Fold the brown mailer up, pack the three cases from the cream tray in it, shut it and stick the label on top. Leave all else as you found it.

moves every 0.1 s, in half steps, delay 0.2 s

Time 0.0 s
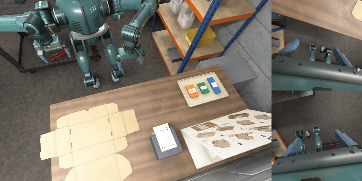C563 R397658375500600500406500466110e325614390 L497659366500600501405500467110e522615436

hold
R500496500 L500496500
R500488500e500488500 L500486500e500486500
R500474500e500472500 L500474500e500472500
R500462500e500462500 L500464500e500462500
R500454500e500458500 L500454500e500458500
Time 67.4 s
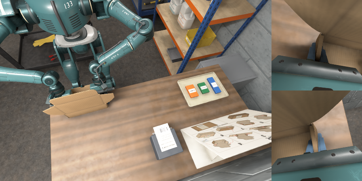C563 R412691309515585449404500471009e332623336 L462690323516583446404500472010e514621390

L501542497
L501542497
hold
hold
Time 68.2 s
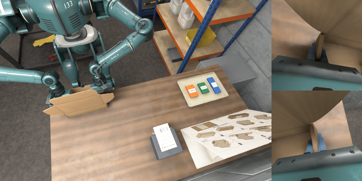C563 R412691309515585449404500471009e332623336 L462691324516584448404501472009e514620390

hold
hold
hold
hold
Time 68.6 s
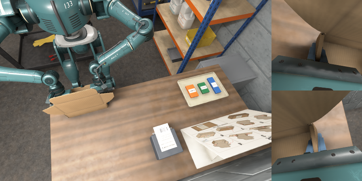C563 R412691309516584448404500471009e332623336 L462691324516584448404501472009e514620390

L501502497500500500500
hold
hold
hold
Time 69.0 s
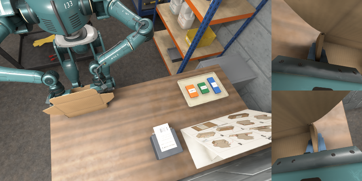C563 R412691309516584449404500471009e332623336 L462691324516584448404501472009e514620390

L499502498500500500500
hold
hold
hold
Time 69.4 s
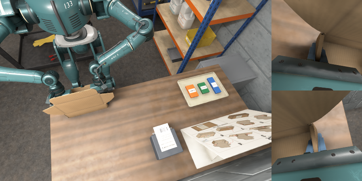C563 R412691309516584449404500471009e332623336 L462691324516584448404501472009e514620390

L499502498500500500521
hold
hold
L502504499
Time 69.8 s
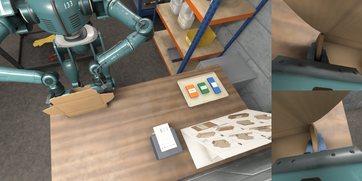C563 R412691309516584449404500471009e332623336 L462690324516584448404501472021e514620390

hold
hold
L500498500497500499500
L498478505496498500500
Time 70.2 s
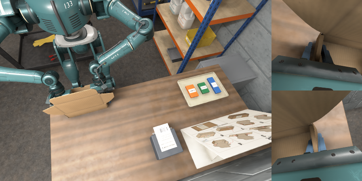C563 R412691309516584449404500471009e332623336 L462690324516584448404501472030e514620390

L497456512496498500500
L496442515
L494438516
L494438516e507464510
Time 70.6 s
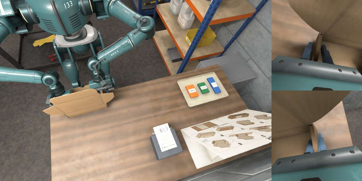C563 R412691309516584449404500471009e332623336 L462682326516583446404500471030e515617392

L508446516502500499504e513464518
R500504491 L558468514507500501500e538476551
R500500487 L608490512512500503504e556494580
R501496484 L630500511515500504500e557498590
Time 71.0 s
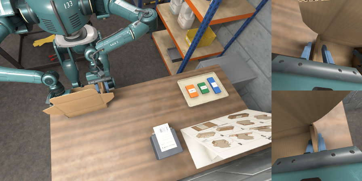C563 R412691309516584449404500471009e332623336 L463671329516583447404500472034e517611394

R499494485 L630500511515500504503
R498492483 L630498513515500504500
R502492481 L629498513513500505504
R502494481 L630498513513500505500
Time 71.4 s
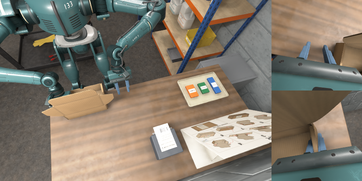C563 R411690305516583447404500471009e331622336 L494670332513590458404500472040e530611416

R502496481 L626500512515500504503e511502537
R501496479501498497500 L630500513517500503500e508498530
R502496481 L630498513514500502504e504500518
R501498484 L627498514514500502500e501502502
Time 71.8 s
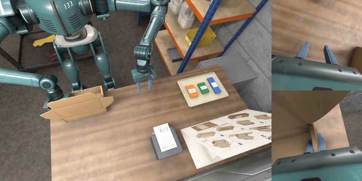C563 R412689301516583447404500470009e332622336 L519670335510594466404500471047e533612425

R501498484 L629498513515500504503e497500488
R501500484 L626498512515502504500e492500470
R500502487 L623498512514502502504e488504457
R500502491 L603498510512500501500e485502454
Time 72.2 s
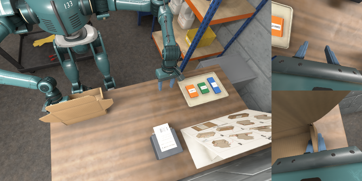C563 R412689298517583447405500470009e332621336 L547669338506597477404499472054e533612426

R501502493 L583498507509500500500
R501502493 L576498506509500500500
R500502496 L553500503
R499502498 L523502502
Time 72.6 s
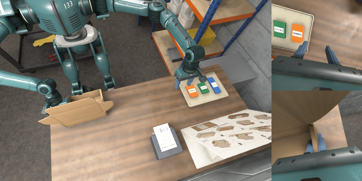C563 R412689296517583447405500470009e332621336 L568669340504599485404500472058e530612415

hold
hold
hold
B500501500
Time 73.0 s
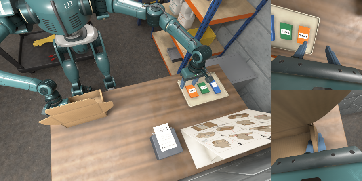C563 R412689295517583447405500470009e332622336 L573669341504599486404500472058e527614409

L500500500501500502500 B500505500
B500511500
B501516499
B501521499
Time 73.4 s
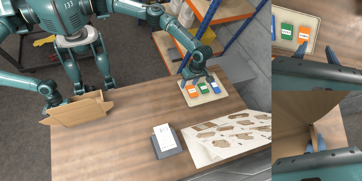C563 R414689296517583447405501470009e334622337 L575669341504599487404500472058e529614409

B501525499
B501528499
B501531499
L500500500 B501534499
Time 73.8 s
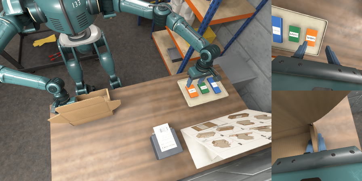C563 R422689298517583447405500470009e341622339 L584669343504599487404500473058e536614410

B502536499
B502536499
B501536499
B501535499
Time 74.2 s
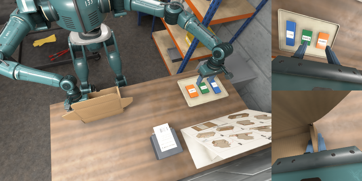C563 R439689302517583447404500470009e359622343 L600669346503599487404500473058e554614414

B501534499
B501531499
B501529500
B501525500
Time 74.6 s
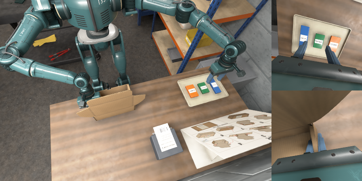C563 R453689305516583447404500471009e373622347 L614669349503599487404500473058e568614417

B501521499
B501516499
B501512500
B500506500
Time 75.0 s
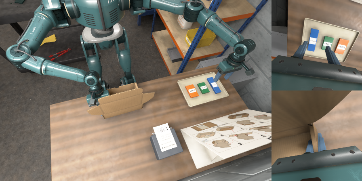C563 R461689307516583447404500471009e381622349 L623669351503599487404500473058e575614419

hold
hold
hold
hold
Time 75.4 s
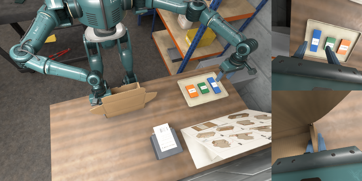C563 R463689308516583447404500471009e384622350 L625669351503599487404500473058e579614420

hold
hold
R500510500
R500518500
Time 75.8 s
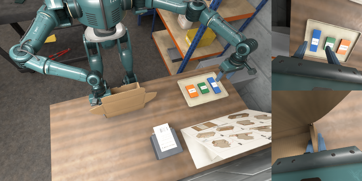C563 R463689308516583447404500471009e384622350 L624669351503599487404500473058e578614420

hold
R500510500
hold
hold
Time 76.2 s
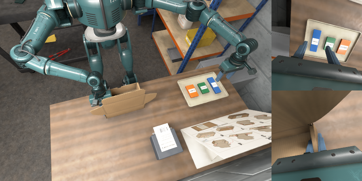C563 R463691308516584448404500471009e384622350 L625669351503599487404500473058e579614420

R500500500500500500500
hold
hold
hold
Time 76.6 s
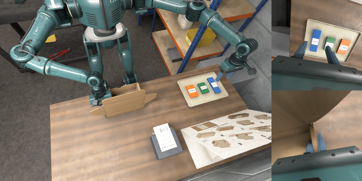C563 R463691308516585449404500471009e384622350 L625669351503599487404500473058e579614420

R500500500500500500521
hold
hold
hold
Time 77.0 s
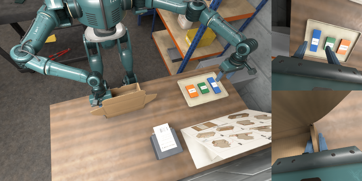C563 R463691308516584449404500471019e384622350 L625669351503599487404500473058e579614420

hold
R498480505495500498500
R494450516
R492426524
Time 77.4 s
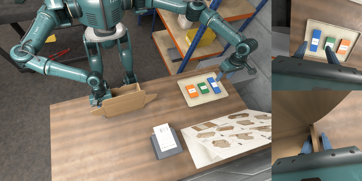C563 R463690308516584449404500471030e384622350 L625669351503599487404500473058e579614420

R490418525502500499506
R468424517508500494500
R439434512515500486509
R411450505522498481500
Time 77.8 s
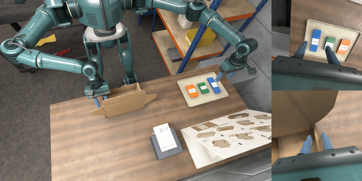C563 R461674313518583448404502470036e380616351 L625669351503599487404500473058e579614420

R398462500526498476508
R394466498527498474500
R392466497529498473500
R424476499519498480500
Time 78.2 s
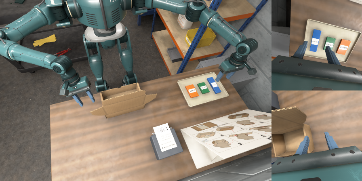C563 R441664314531587462406521472051e358613360 L624669351503599487404500473058e578614420

R468490498
R497498499502500499500
R502502499
L500500500
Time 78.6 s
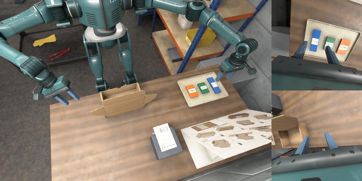C563 R428660313541587472410534474051e345614371 L625669351503599487404500473058e579614420

L500532504
L501578511
L503594512
L501580506
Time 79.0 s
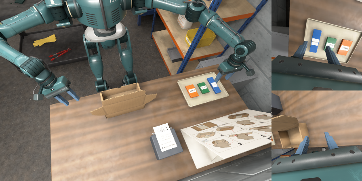C563 R428660313541587472410534474051e345614371 L624674352503599487404500473058e579615420

R500500500 L499556503
L498542501
L500524500
L500510500
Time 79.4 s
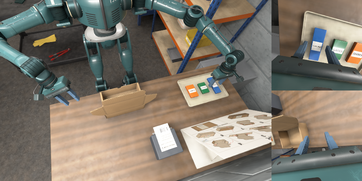C563 R428660313541587472410534474051e345614371 L625691354503599487404500473058e579624421

hold
L500500500499500498468
hold
hold
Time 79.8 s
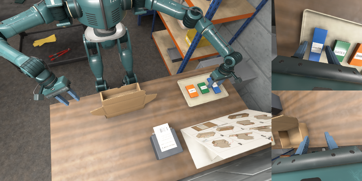C563 R428660313541587472410534474051e345614371 L625692354504599486404500473055e579624421

hold
hold
hold
hold
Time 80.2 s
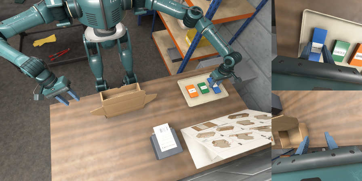C563 R428660313541587472410534474051e345614371 L625692354504599486404500473035e579624421

hold
hold
hold
L500498500
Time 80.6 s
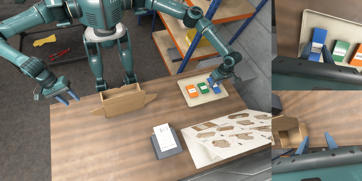C563 R428660313541587472410534474051e345614371 L625692354504599486404500473035e579624421

hold
hold
L500448500
L496398500
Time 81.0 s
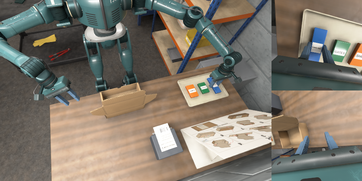C563 R428660313541587472410534474051e345614371 L625692354504599486404500473035e579624421

L478382500e512440525
L451398495e513444527
L421440492
L395476489
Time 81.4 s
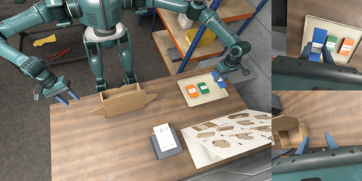C563 R428660313541587472410534474051e345614371 L619670353504599486404500473035e582613427

L382492486
L377498484
L377500484e498492496
L377500484e494486487
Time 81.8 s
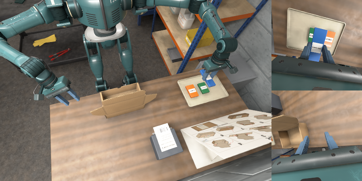C563 R428660313541587472410534474051e345615371 L599666351505599486404501473035e584611432

L377498484e490490476
L379500485501498502500e487494469
L380500487e483492460
L380500487e478490455
